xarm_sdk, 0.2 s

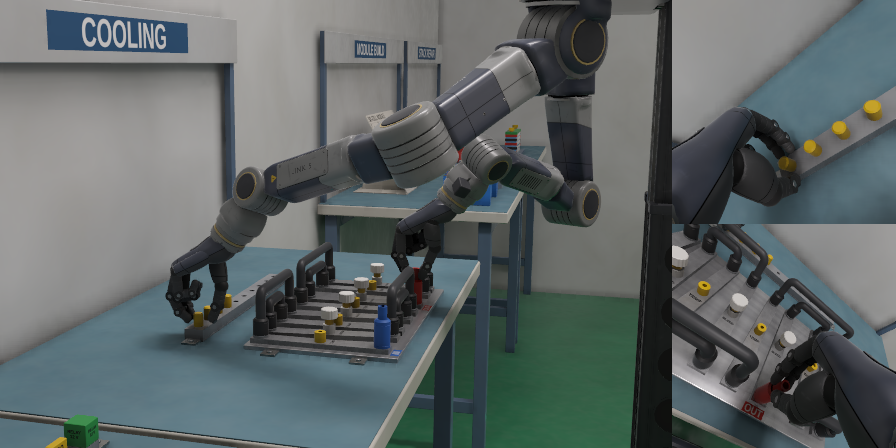R 324 31 73, 2 1 -100, 100 0 2, 4, tips 15 36 123, 24 54 125, 6 56 124, -10 43 56, -22 42 51. L 630 279 40, 0 0 -100, -100 0 0, 24, tips 15 -27 124, 24 -66 126, 7 -66 125, -9 -40 65, -22 -38 59. Base. Camera 37 1579 440, 27 -95 -18, -96 -27 0
right.set_servo_cartesian([323.8, 31.0, 72.6, 178.9, -0.3, 90.1])
right.set_gripper_position(36)
right.move_thumb(14.9, 36.2, 123.4)
right.move_index(23.8, 54.3, 125.0)
right.move_middle(6.3, 56.2, 123.9)
right.move_ring(-10.0, 43.0, 55.9)
right.move_little(-22.0, 42.1, 50.6)
left.set_servo_cartesian([630.3, 279.3, 40.0, -180.0, 0.0, -90.0])
left.set_gripper_position(215)
left.move_thumb(15.2, -27.0, 124.4)
left.move_index(24.0, -66.0, 125.7)
left.move_middle(6.6, -66.4, 125.5)
left.move_ring(-9.5, -39.9, 65.4)
left.move_little(-21.5, -38.5, 59.2)
base.move(0.0, 0.0, 0.0)

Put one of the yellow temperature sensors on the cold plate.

right.set_servo_cartesian([323.4, 29.3, 74.1, 179.8, 0.3, 90.0])
right.set_gripper_position(0)
right.move_thumb(17.1, 54.0, 116.6)
right.move_index(21.4, 45.9, 121.8)
right.move_middle(5.6, 48.9, 120.8)
right.move_ring(-10.1, 43.2, 55.8)
right.move_little(-21.6, 42.1, 50.5)
left.set_servo_cartesian([630.6, 279.4, 40.7, -180.0, 0.1, -90.0])
left.set_gripper_position(216)
left.move_thumb(15.3, -26.7, 124.4)
left.move_middle(5.8, -66.5, 125.5)
left.move_ring(-9.5, -39.9, 65.2)
left.move_little(-21.2, -38.4, 58.7)
base.move(0.0, -0.1, 0.0)
